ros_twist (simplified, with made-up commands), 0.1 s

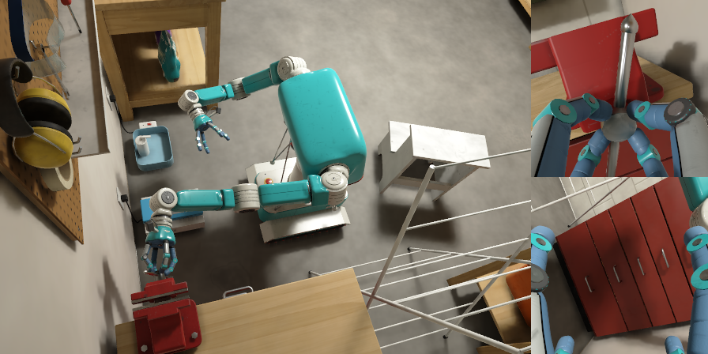R 461 -85 663, -33 92 -19, 87 38 31, 126, tips 0 -73 123, 72 0 123, 0 72 123, -72 0 123. L 730 458 937, 20 98 -1, 85 -17 50, 24, tips 0 17 122, 17 0 120, 0 -20 122, -19 0 123. Camera 643 741 2096, -22 -40 -89, -96 25 13

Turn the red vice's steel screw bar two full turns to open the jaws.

right_twist: {linear: {x: 0.000, y: 0.000, z: 0.000}, angular: {x: 0.00, y: 0.00, z: 0.00}}
right_gripper: {position: 0.126}
right_thumb: {thumb_x: 0.000, thumb_y: 0.000, thumb_z: 0.000}
right_index: {index_x: 0.000, index_y: 0.000, index_z: 0.000}
right_middle: {middle_x: 0.000, middle_y: 0.000, middle_z: 0.000}
right_ring: {ring_x: 0.000, ring_y: 0.000, ring_z: 0.000}
left_twist: {linear: {x: -0.003, y: -0.001, z: -0.005}, angular: {x: -0.41, y: -1.98, z: 0.03}}
left_gripper: {position: 0.009}
left_thumb: {thumb_x: 0.000, thumb_y: 0.000, thumb_z: 0.000}
left_index: {index_x: 0.000, index_y: 0.000, index_z: 0.000}
left_middle: {middle_x: 0.000, middle_y: 0.000, middle_z: 0.000}
left_ring: {ring_x: 0.000, ring_y: 0.000, ring_z: 0.000}
